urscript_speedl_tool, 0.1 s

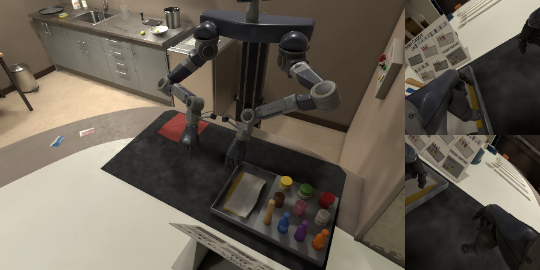R -75 881 848, 10 99 -7, -42 -2 -91, 44, tips 15 6 125, 15 87 125, 6 44 75, -10 40 66, -22 39 59. L 89 880 770, -12 99 3, 45 2 89, 45, tips 15 -6 124, 15 -87 125, 6 -44 74, -10 -40 66, -22 -39 59. Base. Camera 989, -3 67 74, 100 4 0

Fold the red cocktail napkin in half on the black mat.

speedl(in_tool([0.000, 0.000, 0.000, 0.00, 0.00, 0.00]), a=5) # right
rq_move(138) # right
set_thumb([0.000, 0.000, 0.000]) # right
set_index([0.000, 0.000, 0.000]) # right
set_middle([0.000, 0.000, 0.000]) # right
set_ring([0.000, 0.000, 0.000]) # right
set_little([0.000, 0.000, 0.000]) # right
speedl(in_tool([0.000, 0.000, 0.000, 0.00, 0.00, 0.00]), a=5) # left
rq_move(136) # left
set_thumb([0.000, 0.000, 0.000]) # left
set_index([0.000, 0.000, 0.000]) # left
set_middle([0.000, 0.000, 0.000]) # left
set_ring([0.000, 0.000, 0.000]) # left
set_little([0.000, 0.000, 0.000]) # left
set_base([-0.176, -0.183, -0.09])
